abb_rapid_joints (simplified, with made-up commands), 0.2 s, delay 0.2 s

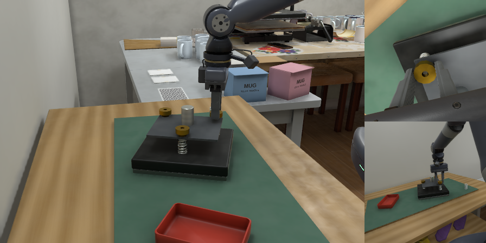R joints -11 38 76 0 66 -169, 546 99 112, 0 0 -100, 0 100 0, 32. Torso joints 535. Base. Camera 465 999 444, 17 -91 -37, -98 -18 0
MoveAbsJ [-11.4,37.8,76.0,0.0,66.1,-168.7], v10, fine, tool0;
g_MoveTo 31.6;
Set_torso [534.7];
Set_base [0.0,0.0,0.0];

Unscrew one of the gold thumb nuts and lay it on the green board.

MoveAbsJ [-11.5,38.1,75.7,-0.3,66.4,-168.2], v10, fine, tool0;
g_MoveTo 46.6;
Set_base [-0.1,0.1,0.0];
